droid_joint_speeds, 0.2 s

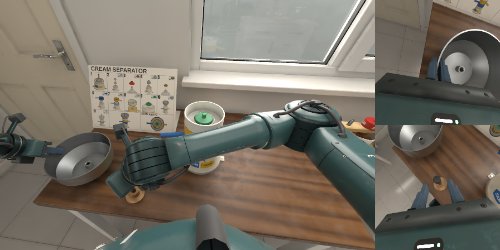R joints 82 -3 -93 113 -128 72 62, 304 189 162, 30 49 -82, 86 -52 0, 46. L joints 68 102 -91 107 -90 34 4, 395 512 96, 53 -8 -84, -2 -100 8, 5. Torso joints 338. Base. Camera 112 10 532, 73 9 -67, 12 -99 0

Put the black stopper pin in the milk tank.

[0.01, 0.00, 0.02, 0.00, 0.02, 0.01, -0.01, 0.58, 0.35, 0.01, 0.31, 0.37, -0.28, 0.65, 0.56, 1.00, -0.007, 0.000, 0.000, 0.00]
